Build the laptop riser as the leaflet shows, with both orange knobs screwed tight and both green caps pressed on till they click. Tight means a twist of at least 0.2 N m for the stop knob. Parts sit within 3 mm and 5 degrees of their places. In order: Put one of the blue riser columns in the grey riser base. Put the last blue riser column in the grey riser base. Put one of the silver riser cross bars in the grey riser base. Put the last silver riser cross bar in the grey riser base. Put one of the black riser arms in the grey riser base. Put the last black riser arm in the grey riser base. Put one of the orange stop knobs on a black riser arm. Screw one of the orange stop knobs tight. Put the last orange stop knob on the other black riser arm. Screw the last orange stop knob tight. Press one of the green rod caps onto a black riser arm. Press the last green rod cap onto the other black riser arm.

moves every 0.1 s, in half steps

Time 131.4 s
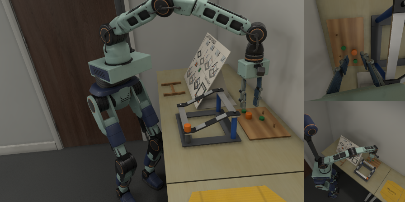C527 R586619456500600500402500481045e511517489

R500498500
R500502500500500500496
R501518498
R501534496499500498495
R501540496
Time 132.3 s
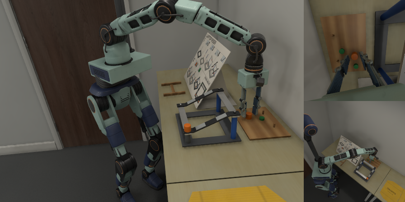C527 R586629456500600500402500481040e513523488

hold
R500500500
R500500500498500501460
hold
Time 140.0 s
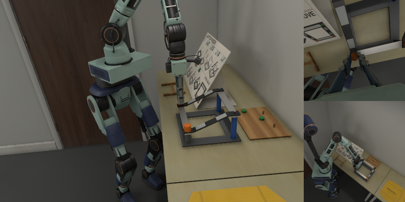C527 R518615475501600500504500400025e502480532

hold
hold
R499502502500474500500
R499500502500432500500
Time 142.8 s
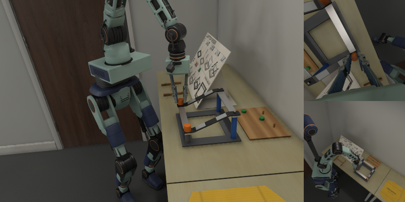C527 R518615475501600499402501519025e474474504

hold
hold
R498500501500524500500
R498500501500566500500
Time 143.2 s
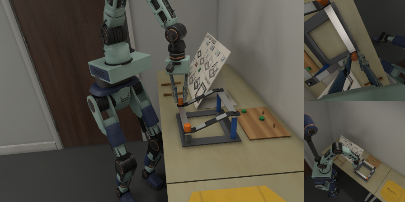C527 R518615475501600499402501521024e475474504

R498500501501596502500
R500500500502606501500
R500500500502608499500
R500500500500606500500
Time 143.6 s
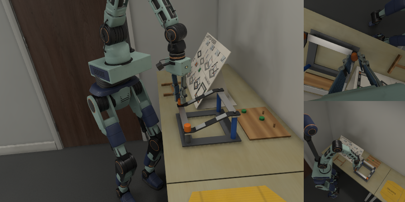C527 R517615475501600499439501579024e479473508

R500500500501606502500
R500500500502608501500
R500500500502606501500
R502500499502606499500e526504523
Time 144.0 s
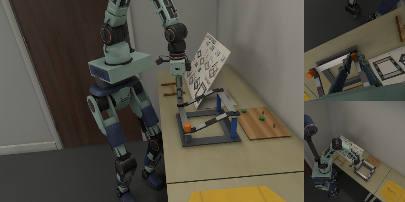C527 R517615475500600500523500597024e483473513

R502500499502608499500
R502500499502606499500
R501500498502604499500
R501500498502606499500
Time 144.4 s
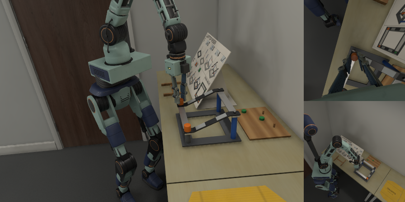C527 R517615475500600500580500559024e488474518

R501500498500606500500
R501500498500608500500
R501500498500606500500
R501500498500606500500
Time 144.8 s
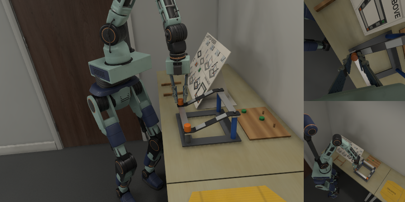C527 R518615475500600501597500474024e493475523

R501500498500604500500
R501500498500606500500
R499500498500606500500e528514531
R499500496500606500500
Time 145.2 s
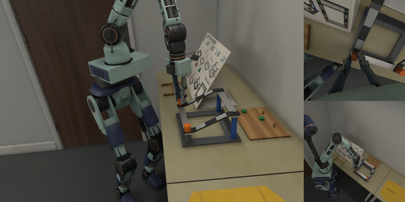C527 R518615475501600500549500413024e498478528

R499500498500606500500
R499500498500608500500
R499500498502606501500
R499500498502604501500
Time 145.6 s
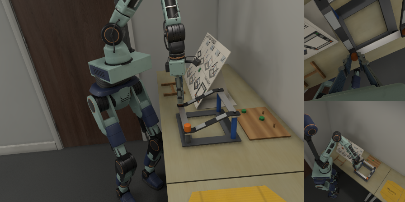C527 R518615475501600499472500404024e504481535

R499500498500582500500
R499500498500540500500
hold
hold
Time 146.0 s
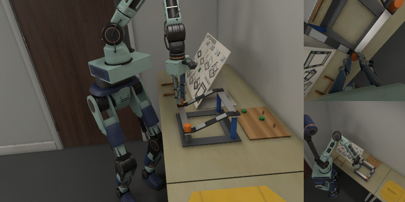C527 R518615475501600499439500421024e507484538

R499500498500500500511
hold
hold
hold
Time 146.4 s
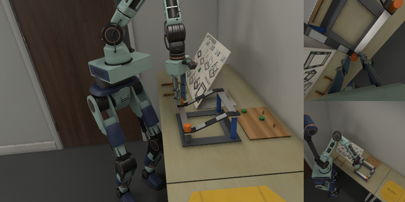C527 R518615475501600499439500421035e507484538

R501502502500492500500
R501502502500454500500e491494490
R498500501500414500500
R498498501500394500500
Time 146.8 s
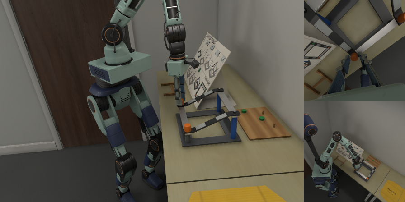C527 R518615475501600500468500405035e505482535

R500500500500390500500
R501500502498390501500
R500500500498390501500
R500498500500390500500
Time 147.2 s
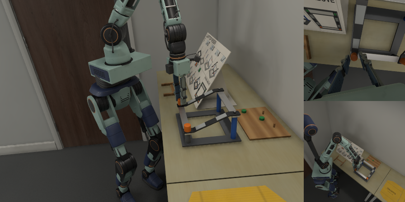C527 R518615475501600499548499412035e498478529

R500500500500390500500
R500500500499390498500
R499500502500390500500
R498500501500390500500
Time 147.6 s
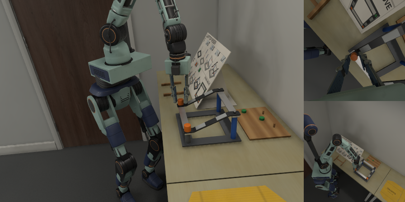C527 R518615475501600500594499466035e492475522

R500500500500392500500
R500500500500392500500
R500500500500390500500e482496481
R500500500500390500500
